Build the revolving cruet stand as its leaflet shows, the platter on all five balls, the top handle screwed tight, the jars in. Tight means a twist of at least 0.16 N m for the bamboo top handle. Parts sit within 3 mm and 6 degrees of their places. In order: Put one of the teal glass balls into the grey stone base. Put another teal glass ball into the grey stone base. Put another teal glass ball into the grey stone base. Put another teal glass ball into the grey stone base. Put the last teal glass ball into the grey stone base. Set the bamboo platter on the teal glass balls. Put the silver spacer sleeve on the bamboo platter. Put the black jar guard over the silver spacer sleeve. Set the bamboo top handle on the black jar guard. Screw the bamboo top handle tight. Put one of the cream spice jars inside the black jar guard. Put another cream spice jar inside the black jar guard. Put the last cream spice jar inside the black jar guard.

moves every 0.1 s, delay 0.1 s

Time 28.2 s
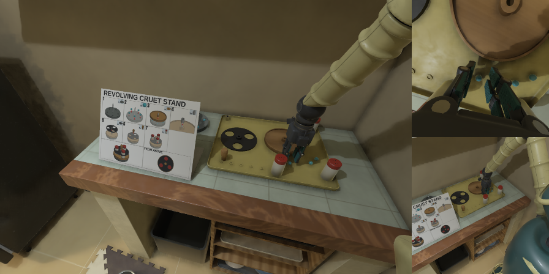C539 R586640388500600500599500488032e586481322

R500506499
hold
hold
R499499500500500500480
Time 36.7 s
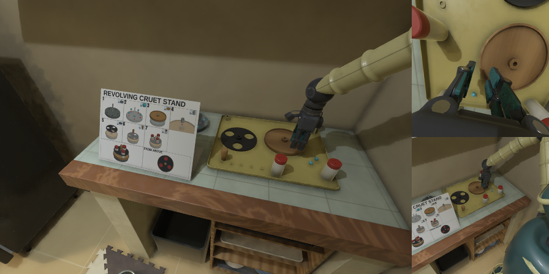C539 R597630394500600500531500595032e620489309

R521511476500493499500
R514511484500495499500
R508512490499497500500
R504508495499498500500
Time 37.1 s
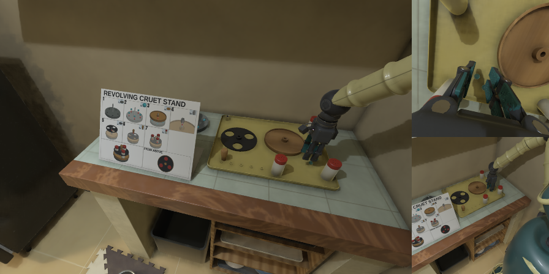C539 R604634386500600501524500597032e625490305

hold
hold
hold
R499507500
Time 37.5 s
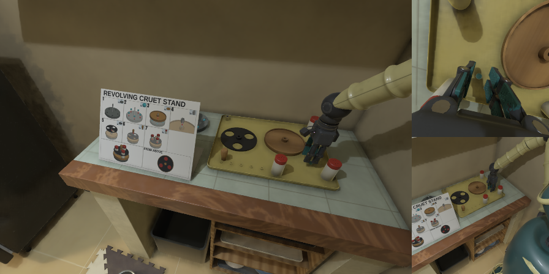C539 R605636385500600500522500597032e626491305

R499516500
R499517500
R499511500
R499505500
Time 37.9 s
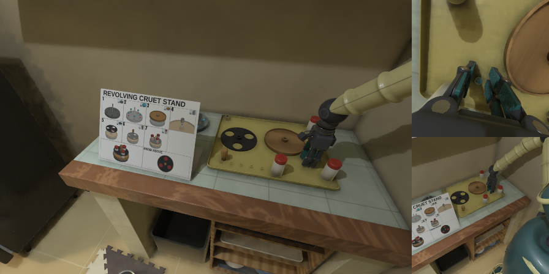C539 R604642385500600500523501597032e625493309

hold
hold
R500500499500500500480
hold
hold
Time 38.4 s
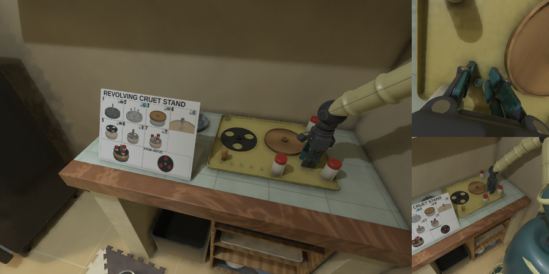C539 R604643385500600500523500597031e625494309

hold
hold
R499499500500500500496
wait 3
R495487502
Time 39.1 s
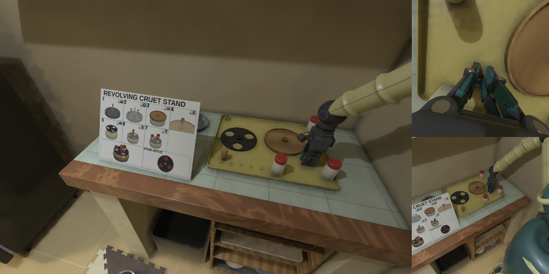C539 R604643385500600500523500597015e625494309

R488475505
R474473511
R461478517
R454486522e473494519
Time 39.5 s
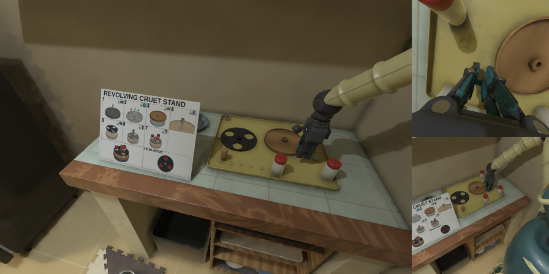C539 R596633389500600500522500597015e622490309

R451493523500500500500e472499523
R451497522e471501525
R451499522e470503525
R450500523
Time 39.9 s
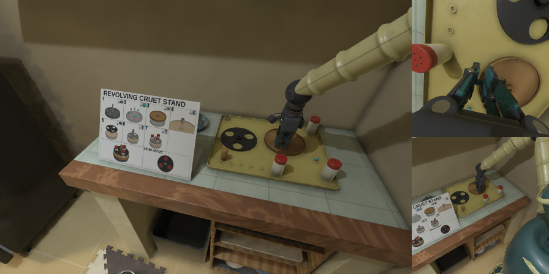C539 R575631399501600499522500597015e608488318

R450501523
R451500522
R452500522
R450500523
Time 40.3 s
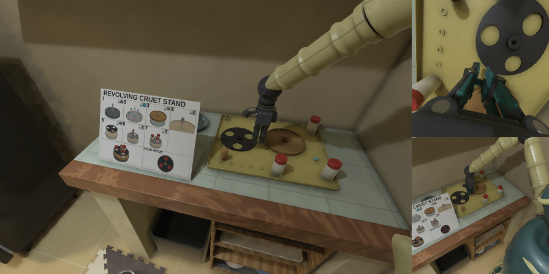C539 R553631409500600499522500597015e593490329

R450500523
R451500523
R451500523
R452500522e469514519
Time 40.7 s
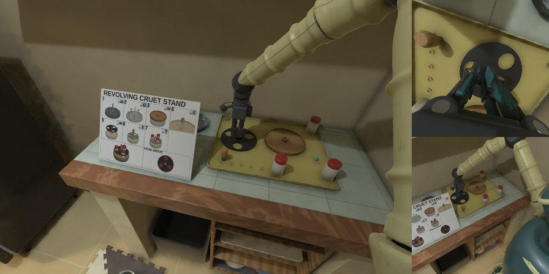C539 R528631421500600499522500597015e573495341

R452500522e469516518
R451501523e466516517
R451501522e465518516
R451500522
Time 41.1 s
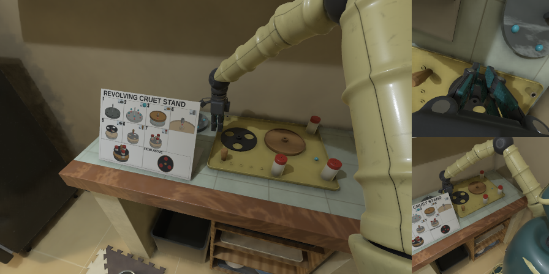C539 R506632431501600499522501597015e558503349

R452500522
R452500523500500500500
R451501523
R453503522
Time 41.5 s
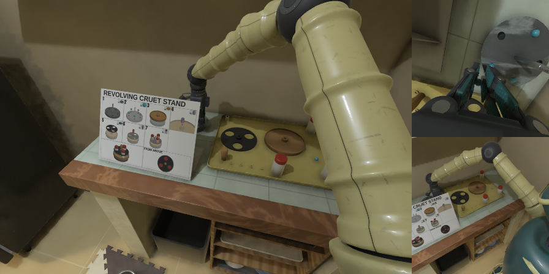C539 R487632440501600499522501597015e546510353

R456505520
R463509517
R472514513
R484516508
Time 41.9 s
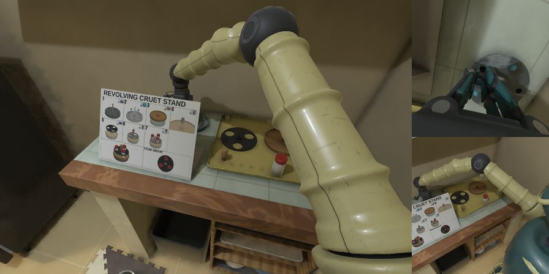C539 R469635449501600499522501597015e530523358

R493514504
R499508502
hold
R500500499
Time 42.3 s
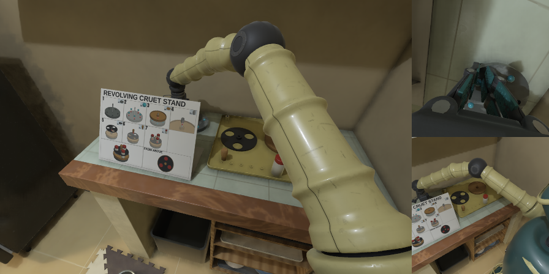C539 R466640450500600499522501597015e526529360

hold
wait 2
R501500500
hold
hold
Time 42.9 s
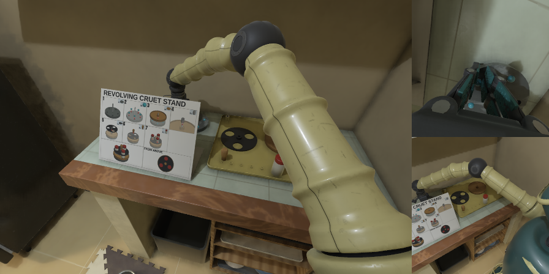C539 R466640450500600499522501597015e526529360

hold
R500500499500501500515
R500500499500501500511
R500499500
hold
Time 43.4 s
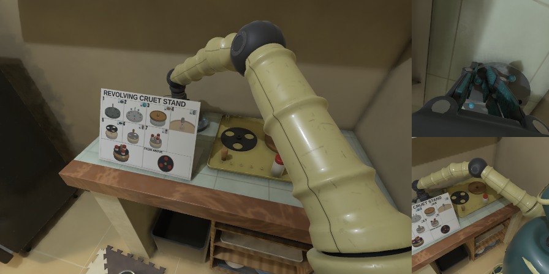C539 R466640450500600499523501597026e526529360

R502490499500500500506
R505474497
R516465493
R532471487e531467490
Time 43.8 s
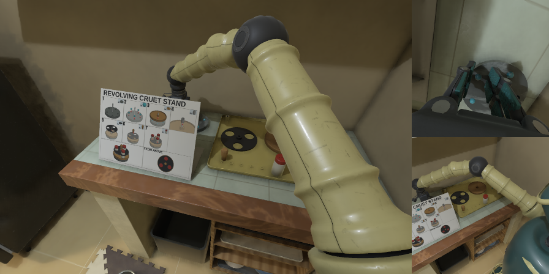C539 R468633449500600500523500597032e530522357

R545484482500501500500
R551495480
R551501479499501500500
R551502479499501500500
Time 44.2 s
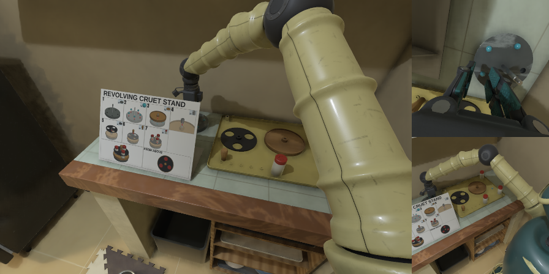C539 R488627441500600500524500597032e547508352

R552502480500501500500
R552502480500501500500
R551502479
R550501479499501499500
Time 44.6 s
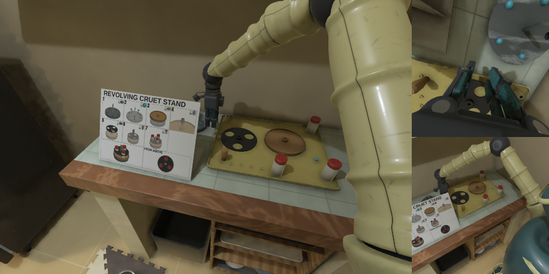C539 R508628433500600500526500597032e559502348

R551501480e537489485
R552502480499501500500
R552502479500501500500
R551502479500502499500
